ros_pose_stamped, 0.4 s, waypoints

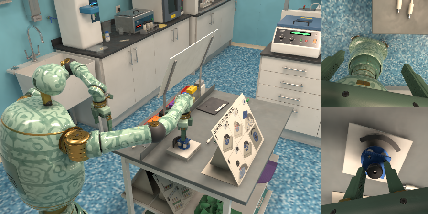R 632 -318 96, 0 0 -100, 80 60 0, 36. L 348 -6 170, 0 0 -100, 0 -100 0, 110. Base. Camera -363 -1192 1030, 60 63 -49, 71 -71 -4
right_pose: {position: {x: 0.6321, y: -0.3179, z: 0.0964}, orientation: {x: -0.446, y: -0.895, z: 0.001, w: 0.001}}
right_gripper: {position: 0.0358}
left_pose: {position: {x: 0.3484, y: -0.0058, z: 0.1695}, orientation: {x: -1.000, y: -0.001, z: 0.001, w: 0.001}}
left_gripper: {position: 0.1100}
base: {forward: 0.0000, left: 0.0000, turn_left: 0.000}

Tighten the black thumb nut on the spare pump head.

right_pose: {position: {x: 0.6327, y: -0.3180, z: 0.0973}, orientation: {x: 0.029, y: -1.000, z: 0.000, w: 0.000}}
left_pose: {position: {x: 0.3485, y: -0.0057, z: 0.1687}, orientation: {x: -1.000, y: 0.000, z: 0.000, w: 0.000}}
base: {forward: 0.0001, left: -0.0003, turn_left: 0.001}
